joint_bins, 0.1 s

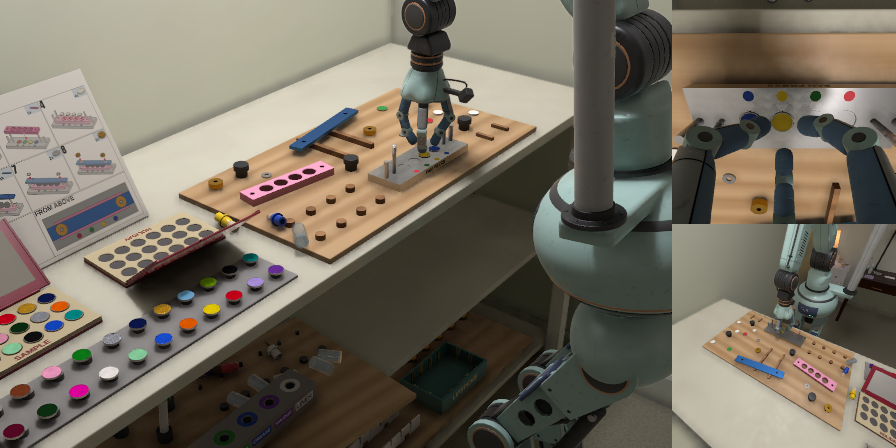R joints 5 24 128 2 20 -66, 359 -34 60, 0 0 -100, 50 86 0, 30, tips 0 -23 147, 20 11 147, -20 12 147. Torso joints 277. Base. Camera -527 1275 779, 56 -66 -50, -77 -64 -1

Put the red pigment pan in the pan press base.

132 122 125 129 137 124 54 128 128 128 128 128 128 128 128 128 128 128 128 128
